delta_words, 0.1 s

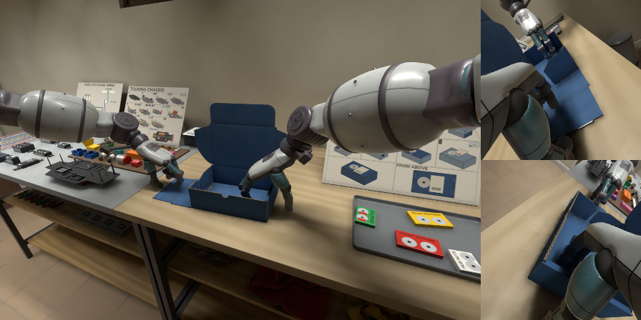R 62 402 539, 8 100 -3, -94 9 33, 98, tips 22 -2 153, 30 117 154, 6 115 154. L -263 418 678, 19 98 -6, -93 20 31, 33, tips 24 -21 138, 24 -95 139, 9 -55 93. Base. Camera 1279, -2 43 90, 100 4 0

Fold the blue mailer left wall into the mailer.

R down 13 near 1 tipnear 2 tipright 2 open 7t500500500i500501500m499512501 L down 5 away 2 tipaway 0 open 1t500500500i500500500m500500500 B500500500
